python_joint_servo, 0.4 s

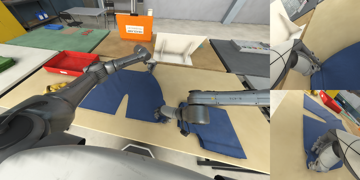R joints 69 63 -93 134 -139 38 -138, 371 -99 18, 1 3 -100, 44 90 3, 32, tips 14 25 134, 25 73 135, 6 73 135, -11 75 132. L joints 64 25 -55 68 70 -56 -9, 780 16 50, 0 0 -100, -55 83 0, 0, tips 17 -43 135, 27 -54 136, 2 -54 136, -11 -49 130. Torso joints 715. Base. Head 13 52. Camera 129 15 586, 60 14 -79, 22 -98 0
right.servo_j([1.205, 1.093, -1.623, 2.345, -2.431, 0.656, -2.408])
right.gripper.move(0.032)
right.move_thumb(0.014, 0.025, 0.134)
right.move_index(0.025, 0.073, 0.135)
right.move_middle(0.006, 0.073, 0.135)
right.move_ring(-0.011, 0.075, 0.132)
left.servo_j([1.119, 0.433, -0.958, 1.189, 1.226, -0.981, -0.161])
left.gripper.move(0.000)
left.move_thumb(0.017, -0.043, 0.135)
left.move_index(0.027, -0.054, 0.136)
left.move_middle(0.002, -0.054, 0.136)
left.move_ring(-0.011, -0.049, 0.130)
torso.move(0.715)
base.move(0.000, 0.000, 0.000)
head.move(0.221, 0.902)

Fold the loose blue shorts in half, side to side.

right.servo_j([1.195, 1.096, -1.622, 2.343, -2.444, 0.648, -2.407])
right.gripper.move(0.011)
right.move_thumb(0.016, 0.044, 0.129)
right.move_index(0.024, 0.062, 0.132)
right.move_middle(0.006, 0.066, 0.133)
right.move_ring(-0.011, 0.066, 0.132)
left.servo_j([1.120, 0.433, -0.958, 1.188, 1.227, -0.981, -0.161])
left.move_thumb(0.022, -0.076, 0.118)
left.move_index(0.020, -0.035, 0.127)
left.move_middle(0.005, -0.042, 0.130)
left.move_ring(-0.011, -0.051, 0.132)
head.move(0.219, 0.902)
